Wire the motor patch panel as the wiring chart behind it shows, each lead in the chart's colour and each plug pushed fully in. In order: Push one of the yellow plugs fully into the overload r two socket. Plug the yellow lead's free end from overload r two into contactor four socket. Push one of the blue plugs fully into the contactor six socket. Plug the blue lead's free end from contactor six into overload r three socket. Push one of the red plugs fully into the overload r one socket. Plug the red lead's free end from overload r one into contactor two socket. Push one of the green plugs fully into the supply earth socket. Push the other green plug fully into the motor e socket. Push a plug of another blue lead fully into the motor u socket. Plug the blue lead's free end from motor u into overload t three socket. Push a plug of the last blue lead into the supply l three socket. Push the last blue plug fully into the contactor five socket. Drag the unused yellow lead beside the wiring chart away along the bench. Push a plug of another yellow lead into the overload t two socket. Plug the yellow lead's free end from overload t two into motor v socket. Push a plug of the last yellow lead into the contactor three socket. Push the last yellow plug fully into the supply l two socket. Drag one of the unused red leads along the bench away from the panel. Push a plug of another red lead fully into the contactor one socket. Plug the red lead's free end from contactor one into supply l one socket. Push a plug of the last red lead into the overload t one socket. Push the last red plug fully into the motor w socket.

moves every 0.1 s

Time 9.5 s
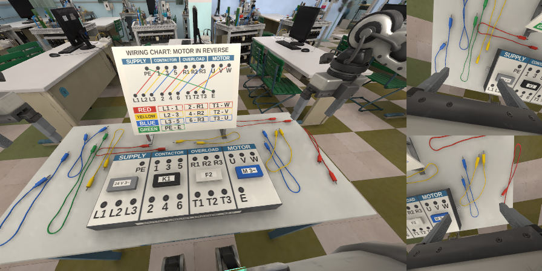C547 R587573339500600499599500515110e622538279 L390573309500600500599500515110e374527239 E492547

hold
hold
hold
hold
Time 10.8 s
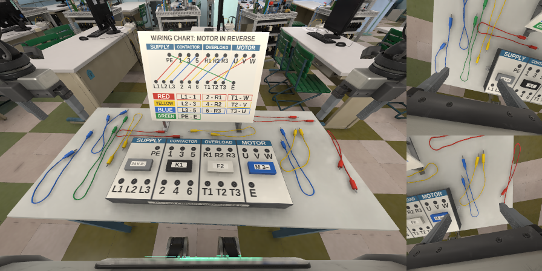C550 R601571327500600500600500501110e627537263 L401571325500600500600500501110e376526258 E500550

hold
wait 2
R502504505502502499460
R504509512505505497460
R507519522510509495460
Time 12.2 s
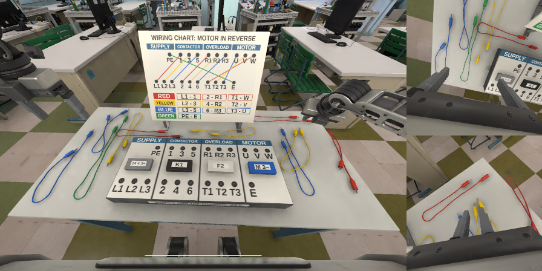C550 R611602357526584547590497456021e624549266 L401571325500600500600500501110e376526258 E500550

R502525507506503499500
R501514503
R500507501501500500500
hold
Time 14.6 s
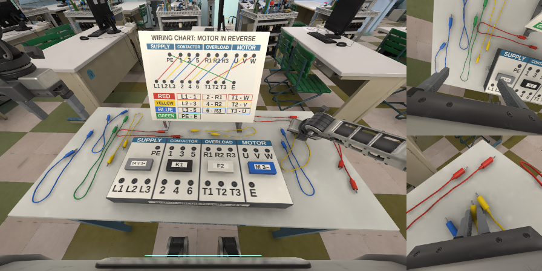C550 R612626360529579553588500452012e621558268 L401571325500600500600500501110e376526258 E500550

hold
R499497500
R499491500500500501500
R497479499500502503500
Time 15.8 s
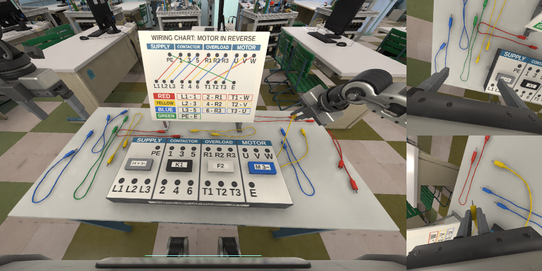C550 R587591351490586550552548429012e627546261 L401571325500600500600500501110e376526258 E500550

R447488480494513529500
R445495479492513529500e501500498
R444498479491513528500
R443499478489513527500
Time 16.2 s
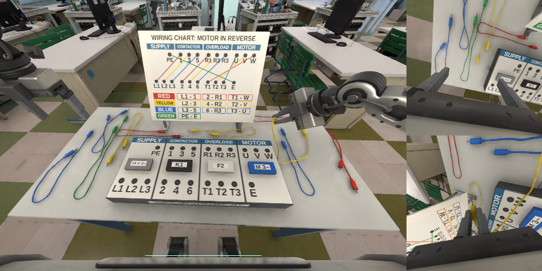C550 R563589342464582545515552416012e627546260 L401571325500600500600500501110e376526258 E500550

R442499477487513527500
R443498477486512526500
R444498478485511526500
R444500478483510525500
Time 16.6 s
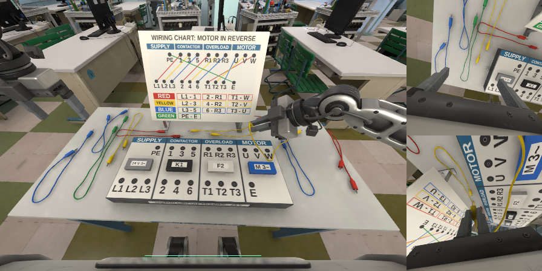C550 R539588332441573536483532407012e625552263 L401571325500600500600500501110e376526258 E500550

R447503479482509524500
R456511482483508520500
R466520486486506516500
R480528492491504510500e493516500
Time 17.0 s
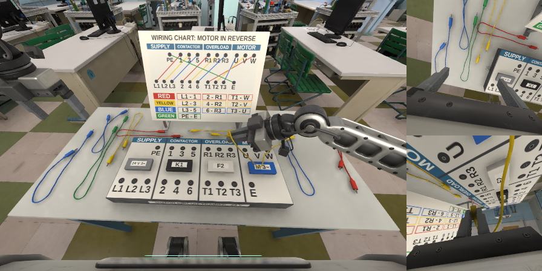C550 R522594325426562527468503405012e620561266 L401571325500600500600500501110e376526258 E500550

R491532496495502505500
R495527501
R495521504
R494512507
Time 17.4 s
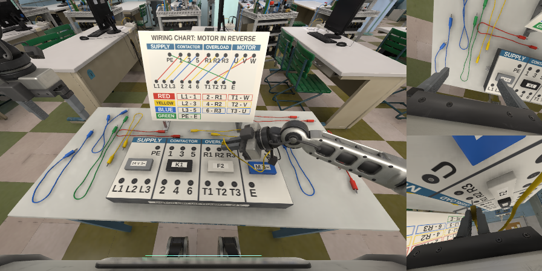C550 R519604325425561526467500406012e617566267 L401571325500600500600500501110e376526258 E500550

R493505507
R494500506
R497499504
R499500502
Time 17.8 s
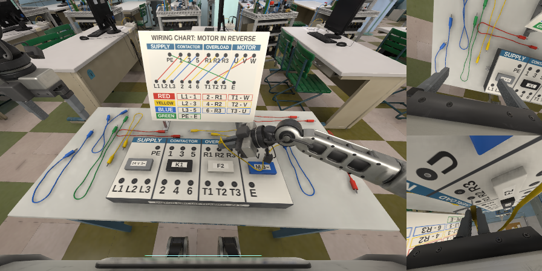C550 R517606327425561526467500406012e615568269 L401571325500600500600500501110e376526258 E500550

R500500501
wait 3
R499500500
R499501500
R499503500499500499500
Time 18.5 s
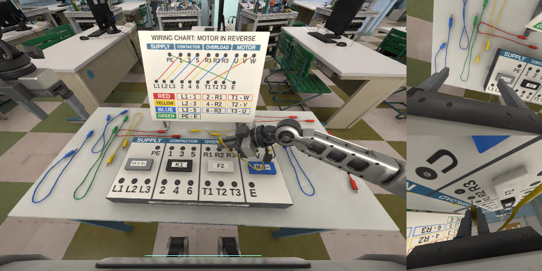C550 R517606328425561526467500406012e615568269 L401571325500600500600500501110e376526258 E500550

R500505500
R500505500
R500506500
R500506500
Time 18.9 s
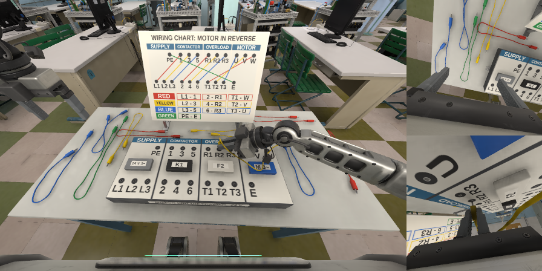C550 R517608328426562526467500406012e614569269 L401571325500600500600500501110e376526258 E500550

R500507500
R500508500
R500510500
R500511500
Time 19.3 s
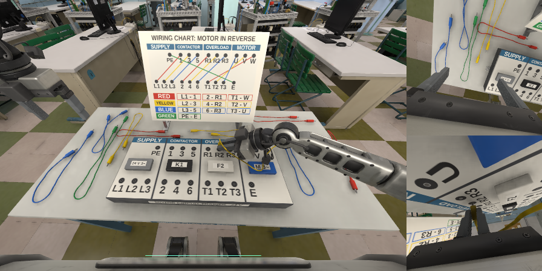C550 R517609328425561526467500406012e614570269 L401571325500600500600500501110e376526258 E500550

R500510500
R500512500
R500514500
R500516500
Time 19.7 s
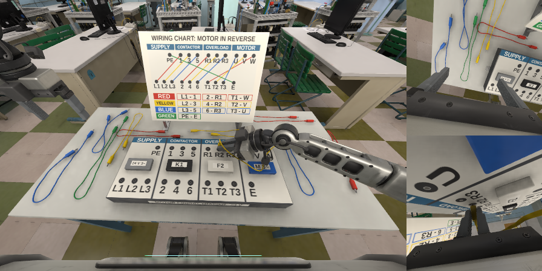C550 R517610328425560527467500406012e614570269 L401571325500600500600500501110e376526258 E500550

R499518500
R499518500
R499519500
R499521500
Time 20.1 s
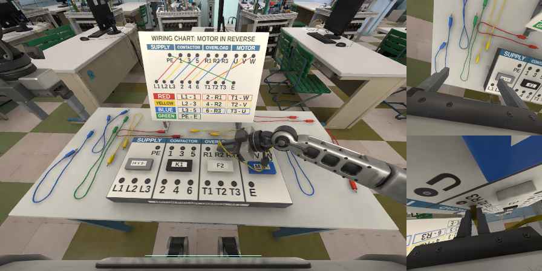C550 R517611328424559527467501406012e614571269 L401571325500600500600500501110e376526258 E500550

R500524500
R500526500
R500501502499500499500
hold
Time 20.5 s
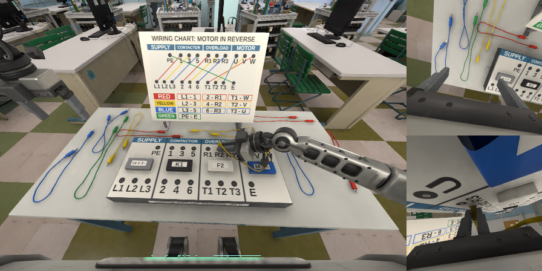C550 R517611329423557527467501406013e614571268 L401571325500600500600500501110e376526259 E500550

hold
hold
hold
hold
R500500502
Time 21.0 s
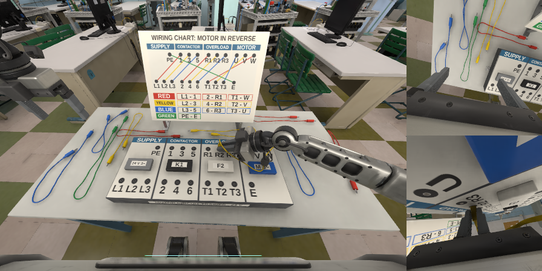C550 R517611328424559526467500405012e614571268 L401571325500600500600500501110e376526258 E500550

R500499502
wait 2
R500499502501500500510
R500499502501500500509
hold
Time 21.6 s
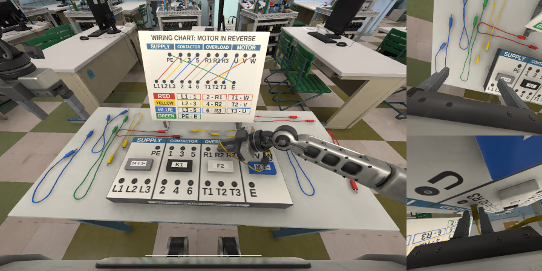C550 R517611328424559527467501405021e614571268 L401571325500600500600500501110e376526258 E500550

hold
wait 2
R502497498
R506493497
R512486497501500499500
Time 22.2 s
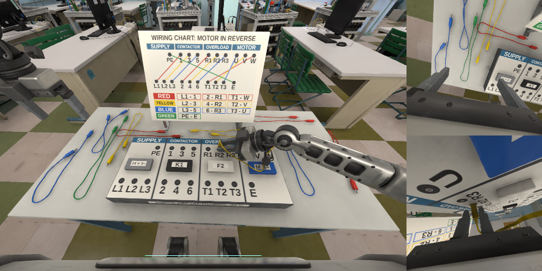C550 R518609328424559527467501405021e615570267 L401571325500600500600500501110e376526258 E500550

R517478498502500497500
R523470500505499492500
R528466504508497487500
R535468510511496481500
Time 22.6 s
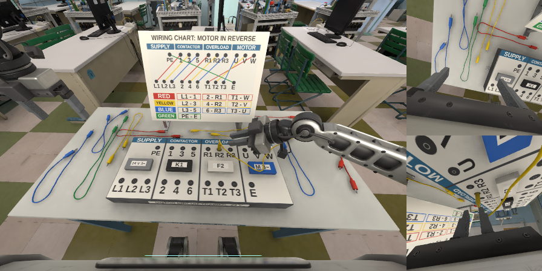C550 R527598328430565530470511405021e621561265 L401571325500600500600500501110e376526258 E500550

R541473514513494476500
R547482518513493473500
R552491521511492472500
R556498522510492471500
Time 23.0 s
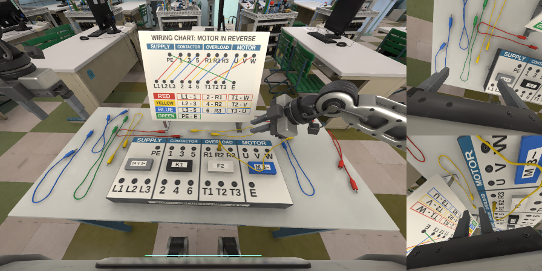C550 R544589334451579537485534407021e624551265 L401571325500600500600500501110e376526258 E500550

R558501522509491471500
R558502522507490471500
R559502522505490471500
R559501522503490470500
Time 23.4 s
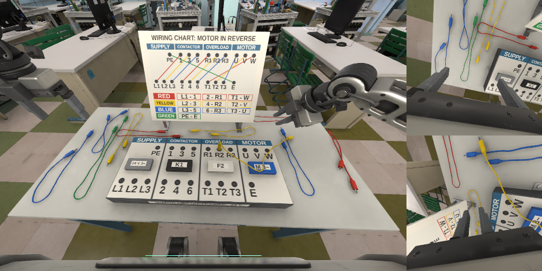C550 R572590345485589543520545413021e625548266 L401571325500600500600500501110e376526258 E500550

R558501522501489470500
R556504521499489470500
R554509519498490471500
R549517517496490471500
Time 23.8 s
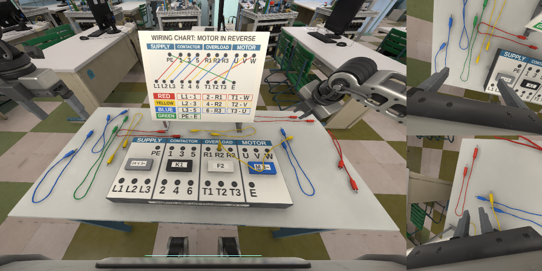C550 R593591353513589543547533418021e623547269 L401571325500600500600500501110e376526258 E500550

R542526515495490472500e493504512
R532533512495492477500
R522536508496495483500
R511532504497497490500
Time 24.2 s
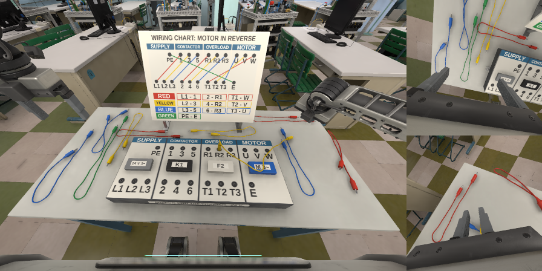C550 R611604359542582540565504424021e620550274 L401571325500600500600500501110e376526258 E500550

R504524502499498495500
R501513500
R500507499
hold
